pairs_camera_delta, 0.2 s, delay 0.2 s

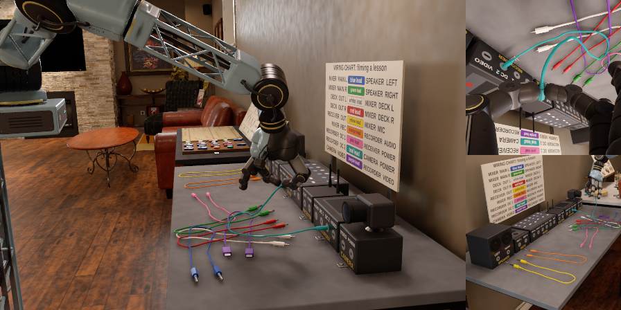R 122 75 1093, 16 80 58, -85 -18 49, 4, tips 0 -16 159, 30 95 176, 0 11 161, -30 96 176. Camera 469, -3 -98 -20

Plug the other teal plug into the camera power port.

position x=+4 y=+12 z=-75 rotation rx=-0.4 ry=+2.7 rz=+0.5 grip=-4 thumb thumb_x=+0 thumb_y=+10 thumb_z=-6 index index_x=+0 index_y=+0 index_z=+0 middle middle_x=+0 middle_y=-16 middle_z=-9 ring ring_x=+0 ring_y=+0 ring_z=+0
